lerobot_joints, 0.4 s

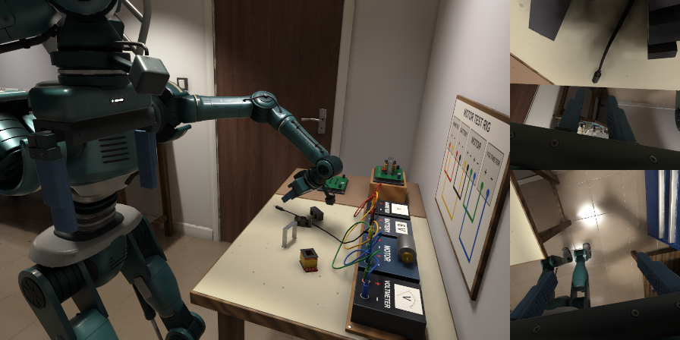R joints 137 64 -108 108 -63 107 -136, 375 -314 357, 0 0 -100, 0 -100 0, 110. L joints 93 44 -126 72 102 -104 -2, 395 412 63, -64 31 -70, -44 -90 0, 30. Torso joints 426. Base. Camera 639 -561 500, -34 88 -32, 93 36 1
{"right_j1.pos": 136.5, "right_j2.pos": 64.1, "right_j3.pos": -107.7, "right_j4.pos": 107.5, "right_j5.pos": -63.4, "right_j6.pos": 107.3, "right_j7.pos": -135.6, "right_grip.pos": 100, "left_j1.pos": 92.8, "left_j2.pos": 44.1, "left_j3.pos": -126.0, "left_j4.pos": 72.1, "left_j5.pos": 102.3, "left_j6.pos": -104.2, "left_j7.pos": -2.1, "left_grip.pos": 27, "t1.pos": 425.6, "forward.pos": 0.0, "left.pos": 0.0, "turn_left.pos": 0.0}

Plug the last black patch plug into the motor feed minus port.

{"right_j1.pos": 136.6, "right_j2.pos": 64.1, "right_j3.pos": -107.7, "right_j4.pos": 107.4, "right_j5.pos": -63.4, "right_j6.pos": 107.4, "right_j7.pos": -135.7, "right_grip.pos": 100, "left_j1.pos": 91.3, "left_j2.pos": 47.2, "left_j3.pos": -128.8, "left_j4.pos": 76.7, "left_j5.pos": 100.3, "left_j6.pos": -99.3, "left_j7.pos": -1.0, "left_grip.pos": 27, "t1.pos": 424.4, "forward.pos": 0.0, "left.pos": 0.0, "turn_left.pos": 0.0}
